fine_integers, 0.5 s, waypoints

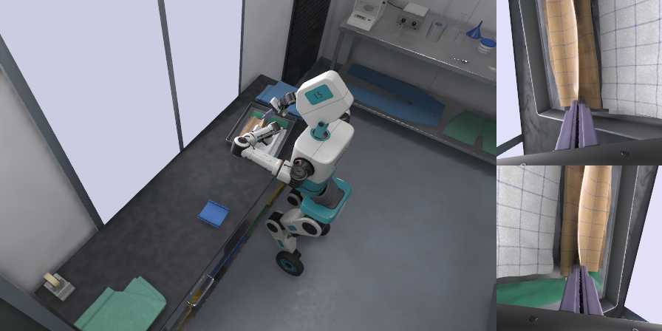R 531 -239 58, 54 17 -82, 81 13 57, 2. L 481 4 56, 57 6 -82, -80 -21 -57, 2. Base. Camera -290 1231 1639, 33 -53 -78, -81 -58 6
53132,-23878,5844,17434,20914,7131,193,48071,423,5556,-20750,16510,-5978,191,0,0,0

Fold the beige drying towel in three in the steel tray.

52604,-24004,4923,17337,20792,7339,141,47453,324,4618,-20613,16388,-6187,0,-5,-1,0
